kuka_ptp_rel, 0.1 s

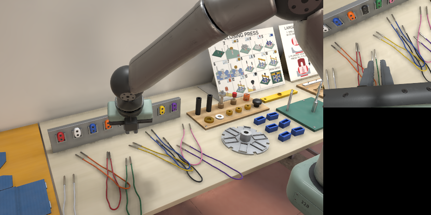R joints 10 37 -32 101 -15 39 86, 435 -396 162, -17 -46 -87, -94 35 0, 13. Torso joints 528. Camera 663 232 606, -40 -77 -49, -89 46 0

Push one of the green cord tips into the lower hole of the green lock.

PTP_REL {A1 0.12, A2 1.19, A3 0.53, A4 -1.38, A5 0.56, A6 0.76, A7 0.25}
